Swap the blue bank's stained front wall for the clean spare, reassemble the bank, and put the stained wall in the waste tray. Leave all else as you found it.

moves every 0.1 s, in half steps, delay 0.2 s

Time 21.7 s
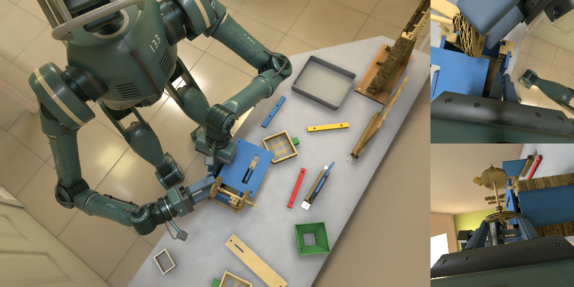C568 R474716306589511545495599485060e359732307 L471731320480590462411500546005e522714396

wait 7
L502498496
L502494496
L502488496e497500494
L502482496
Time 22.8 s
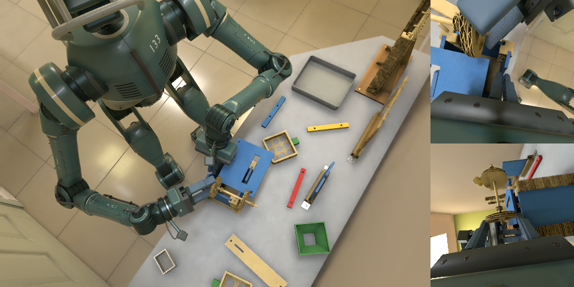C568 R474716306589511545495599485060e359732307 L471731320480591462411500546005e522714395

L503480499500500500500
L503478499
L503478499
L503484499
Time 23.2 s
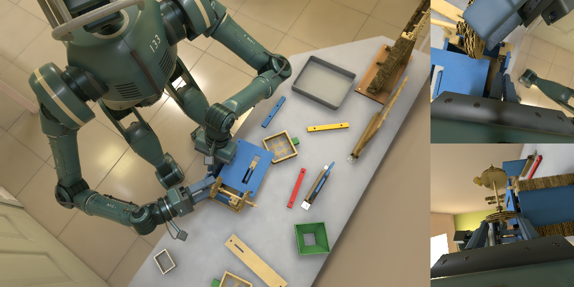C568 R474716306589511545495599485060e359732307 L471728320480591463411500546005e521713394

hold
hold
hold
L501494498
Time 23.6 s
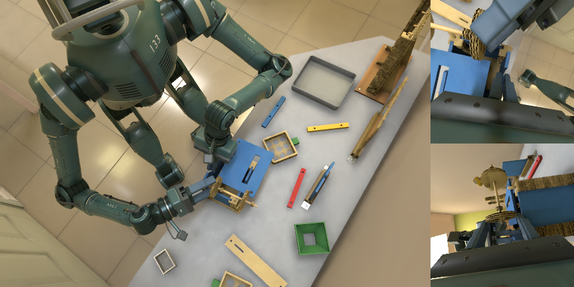C568 R474716306589511545495599485060e359732307 L471726320480591462411500546005e521712393

L501486498
L503474499
L503464499
L503454499
L504448497e510464480
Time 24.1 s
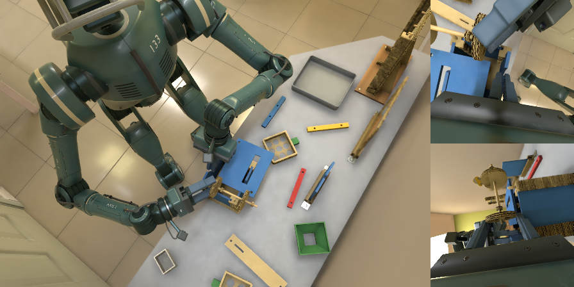C568 R474716306589511545495599485060e359732307 L471723320480591462411500546005e522710392

L504446497e516452481
L503446499e515452483
L503446499e515450485
L503446499e515444488
